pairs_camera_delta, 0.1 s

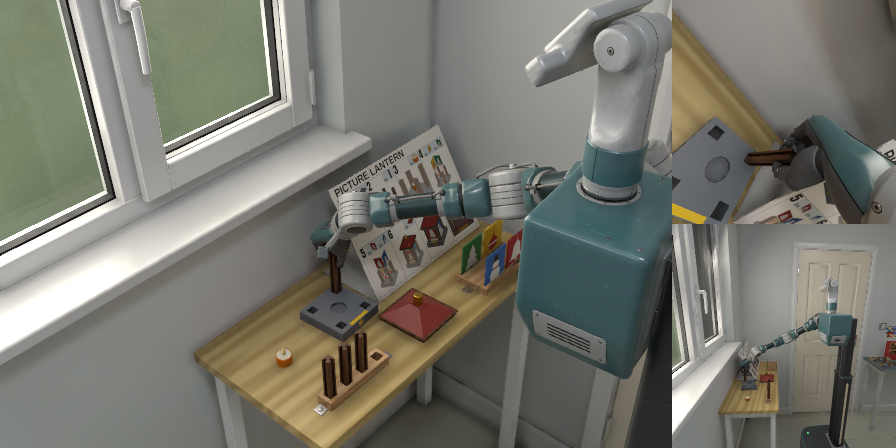R -2 83 1778, 24 65 72, -78 -31 54, 5, tips 16 33 123, 17 61 125, 7 45 63, -10 43 56, -22 42 51. Base. Camera 1192, -5 -82 -57

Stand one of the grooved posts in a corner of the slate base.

position x=+0 y=+0 z=+0 grip=+3 thumb thumb_x=+0 thumb_y=-2 thumb_z=+0 index index_x=+0 index_y=+3 index_z=+0 middle middle_x=+0 middle_y=+0 middle_z=+1 ring ring_x=+0 ring_y=+0 ring_z=+0 little little_x=+1 little_y=+0 little_z=+1
